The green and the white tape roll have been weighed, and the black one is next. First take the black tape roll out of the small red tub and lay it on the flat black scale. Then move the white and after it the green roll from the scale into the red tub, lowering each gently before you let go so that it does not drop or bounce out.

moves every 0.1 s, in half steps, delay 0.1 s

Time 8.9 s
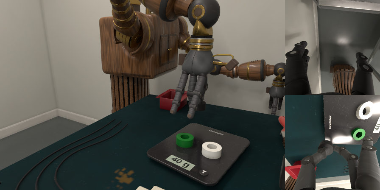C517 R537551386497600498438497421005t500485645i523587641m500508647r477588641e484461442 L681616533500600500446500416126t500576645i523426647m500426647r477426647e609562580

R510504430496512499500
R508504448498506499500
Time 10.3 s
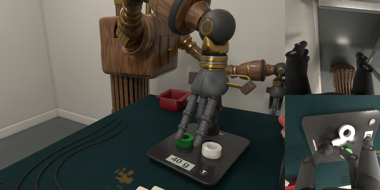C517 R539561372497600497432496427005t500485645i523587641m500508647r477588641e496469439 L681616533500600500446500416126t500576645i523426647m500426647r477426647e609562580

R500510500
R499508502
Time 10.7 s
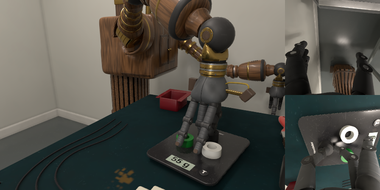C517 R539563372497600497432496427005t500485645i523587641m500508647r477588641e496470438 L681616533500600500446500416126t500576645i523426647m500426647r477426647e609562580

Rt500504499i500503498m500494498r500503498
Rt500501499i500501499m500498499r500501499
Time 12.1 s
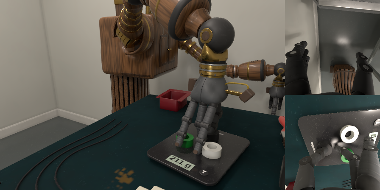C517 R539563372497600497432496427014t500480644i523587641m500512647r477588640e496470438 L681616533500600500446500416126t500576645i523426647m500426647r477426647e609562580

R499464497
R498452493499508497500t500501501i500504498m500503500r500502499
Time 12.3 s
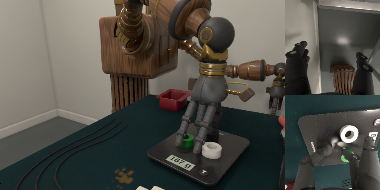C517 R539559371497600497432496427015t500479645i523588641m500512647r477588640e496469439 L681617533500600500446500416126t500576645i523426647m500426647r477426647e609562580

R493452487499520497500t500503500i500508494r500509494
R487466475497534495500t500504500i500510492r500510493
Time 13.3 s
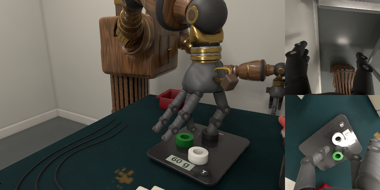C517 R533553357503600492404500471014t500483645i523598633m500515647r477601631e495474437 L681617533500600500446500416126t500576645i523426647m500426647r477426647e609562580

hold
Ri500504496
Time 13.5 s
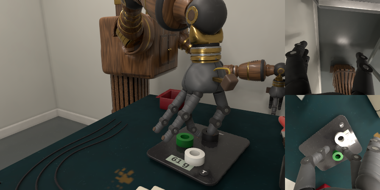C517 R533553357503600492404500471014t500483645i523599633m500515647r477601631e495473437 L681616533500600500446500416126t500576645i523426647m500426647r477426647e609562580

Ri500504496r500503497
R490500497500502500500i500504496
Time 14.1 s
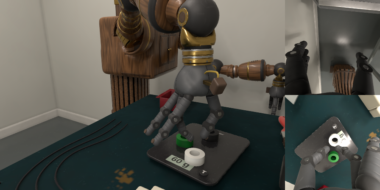C517 R526555353502600492402500480014t500483645i523598633m500515647r477601631e493477435 L681616533500600500446500416126t500576645i523426647m500426647r477426647e609562580

R475532486500516500500
R488532492500508500500
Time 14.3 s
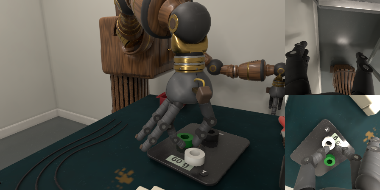C517 R523558352502600492401501486014t500483645i523598633m500515647r477601631e492479434 L681616533500600500446500416126t500576645i523426647m500426647r477426647e609562580

R497526497
R500520500i500504496
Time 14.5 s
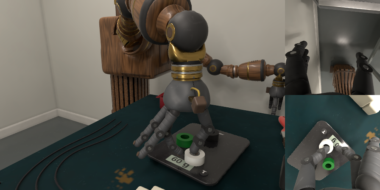C517 R522562351501600492401500488014t500483645i523598634m500515647r477601631e493481434 L681617533500600500446500416126t500576645i523426647m500426647r477426647e609562580

R500512500
R500506500
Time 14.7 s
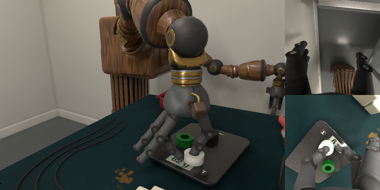C517 R522563351501600492401500487014t500483645i523597634m500515647r477601631e493482434 L681616533500600500446500416126t500576645i523426647m500426647r477426647e609562580

hold
hold
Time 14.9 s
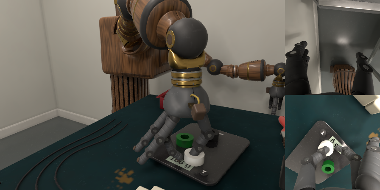C517 R523563351502600492401500487014t500483645i523597634m500515647r477601631e493482433 L681616533500600500446500416126t500576645i523426647m500426647r477426647e609562580

Ri500505495m500495500r500502498
Rm500494500
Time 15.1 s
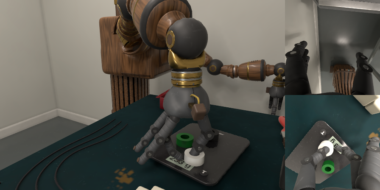C517 R523563351502600492401501487012t500483645i523597634m500513647r477600631e493482434 L681616533500600500446500416126t500576645i523426647m500426647r477426647e609562580

hold
Rm500494500
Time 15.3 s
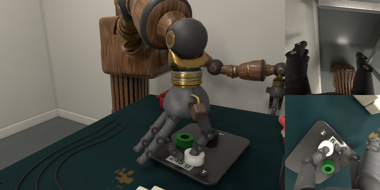C517 R523563351502600492401501487009t500483645i523598634m500510647r477600632e493482434 L681616533500600500446500416126t500576645i523426647m500426647r477426647e609562580

Rm500494500
Rt500502500m500497499
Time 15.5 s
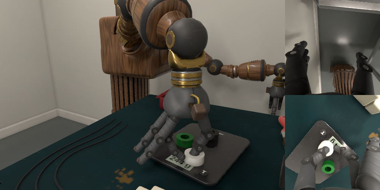C517 R522563351502600492401501487008t500483645i523598633m500509647r477600632e493482433 L681616533500600500446500416126t500576645i523426647m500426647r477426647e609562580

Rt500505498i500503498m500493496r500501499
Rt500507498i500499501m500493496r500497502
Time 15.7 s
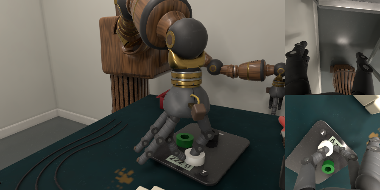C517 R522563351502600492401500487007t500483645i523598633m500508647r477600632e493482434 L681616533500600500446500416126t500576645i523426647m500426647r477426647e609562580

Rt500508497i500497503m500492496r500495504
Rt500507498i500494504r500495504
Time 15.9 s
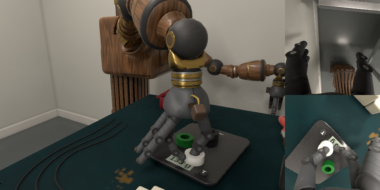C517 R523563351501600492401500487006t500485645i523597634m500508647r477594637e493482433 L681616533500600500446500416126t500576645i523426647m500426647r477426647e609562580

Ri500495504r500497502
Ri500495504
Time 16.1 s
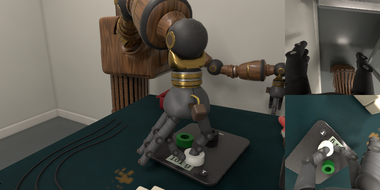C517 R523563351501600492401500487005t500485645i523593637m500508647r477592638e493482433 L681616533500600500446500416126t500576645i523426647m500426647r477426647e609562580

Ri500494504
R499496502i500498502r500501499
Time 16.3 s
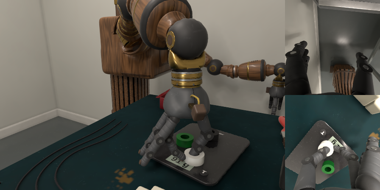C517 R523563351501600492401500487005t500485645i523590639m500508647r477588640e493482433 L681616533500600500446500416126t500576645i523426647m500426647r477426647e609562580

R499482502
R499464502i500499500
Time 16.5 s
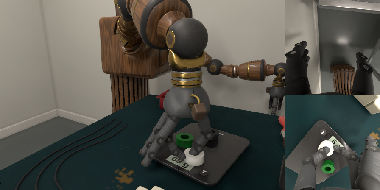C517 R522561351501600492401500487005t500485645i523590639m500508647r477587641e493481434 L681617533500600500446500416126t500576645i523426647m500426647r477426647e609562580

R502456515
R501456536502498501500
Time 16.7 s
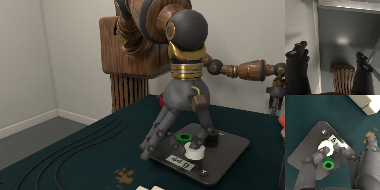C517 R523556353501600492401500487005t500485645i523588640m500508647r477587642e491478435 L681617533500600500446500416126t500576645i523426647m500426647r477426647e609562580

R502466559504494501500i500496502
R503476576506492502500i500495503
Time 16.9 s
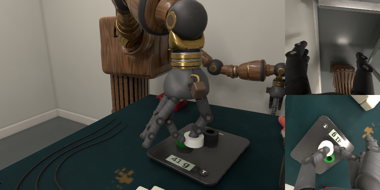C517 R523553361501600493401500485005t500485645i523587641m500508647r477587642e485472437 L681617533500600500446500416126t500576645i523426647m500426647r477426647e609562580

R505484592508492502500
R506488600508492502500
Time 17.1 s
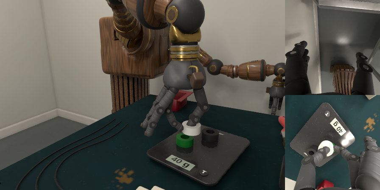C517 R523552369501600495402500482005t500485645i523584642m500508647r477587642e476468439 L681617533500600500446500416126t500576645i523426647m500426647r477426647e609562580

R505492604508492500500
R505494604508492500500
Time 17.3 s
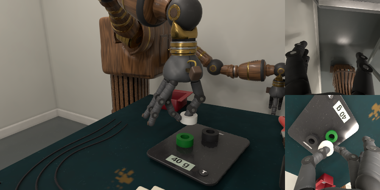C517 R524550383501600498402500478005t500485645i523583643m500508647r477587642e467467441 L681617533500600500446500416126t500576645i523426647m500426647r477426647e609562580

R505496604508490502500
R505498604508492502500
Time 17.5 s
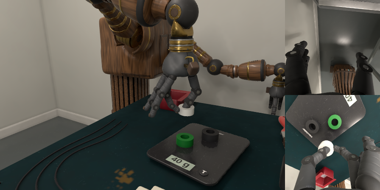C517 R525550392500600499403500475005t500485645i523583643m500508647r477587642e459469442 L681616533500600500446500416126t500576645i523426647m500426647r477426647e609562580

R505498604508492502500 L500500500
R505500604508492502500
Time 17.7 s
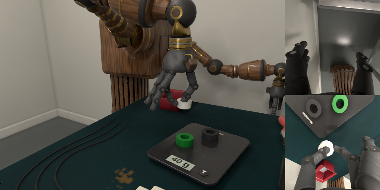C517 R526550403499600501404500472005t500485645i523583643m500508647r477587642e453473443 L681617533500600500446500416126t500576645i523426647m500426647r477426647e609562580

R505502604508494502500
R505504604508494502500
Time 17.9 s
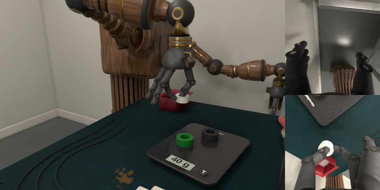C517 R526550415498600503405500470005t500485645i523583643m500508647r477587642e448478443 L681616533500600500446500416126t500576645i523426647m500426647r477426647e609562580

R505504604506494500500
R505504604506494500500
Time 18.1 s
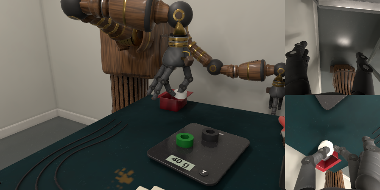C517 R527550426498600505405500468005t500485645i523583643m500508647r477587642e445484443 L681617533500600500446500416126t500576645i523426647m500426647r477426647e609562580

R504504594506494502500
R502506580
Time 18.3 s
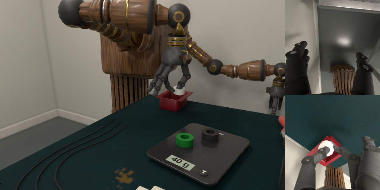C517 R527551437498600506406500465005t500485645i523583643m500508647r477587642e444485443 L681616533500600500446500416126t500576645i523426647m500426647r477426647e609562580

R504504562504498501500
R503504543
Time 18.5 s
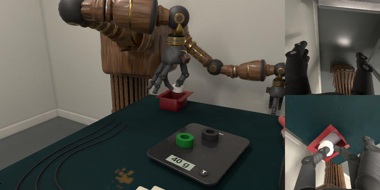C517 R528551444497600507406500465005t500485645i523583643m500508647r477587642e444483443 L681617533500600500446500416126t500576645i523426647m500426647r477426647e609562580

R500502521
R500500506
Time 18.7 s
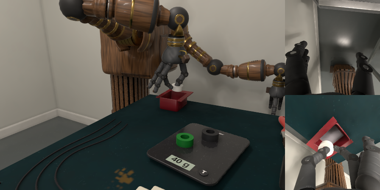C517 R528552447497600508406500465005t500485645i523583643m500508647r477587642e445481443 L681617533500600500446500416126t500576645i523426647m500426647r477426647e609562580

hold
hold
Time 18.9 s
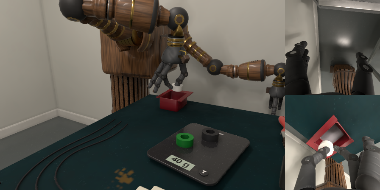C517 R528552447497600508406500465005t500485645i523583643m500508647r477587642e445481443 L681616533500600500446500416126t500576645i523426647m500426647r477426647e609562580

R501514498
R503530497
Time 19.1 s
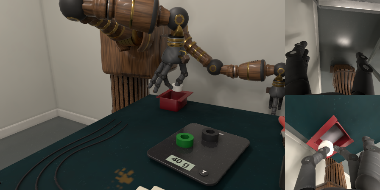C517 R528553447497600508406500465005t500485645i523583643m500508647r477587642e445482443 L681616533500600500446500416126t500576645i523426647m500426647r477426647e609562580

R506540500
R510544503
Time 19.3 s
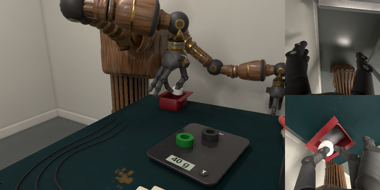C517 R528558447497600508406500465005t500485645i523583643m500508647r477587642e447480443 L681616533500600500446500416126t500576645i523426647m500426647r477426647e609562580

R510540503
R506532500
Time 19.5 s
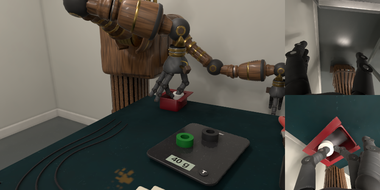C517 R530562447497600508406500465005t500485645i523583643m500508647r477587642e450476442 L681617533500600500446500416126t500576645i523426647m500426647r477426647e609562580

R503522499
R500514500
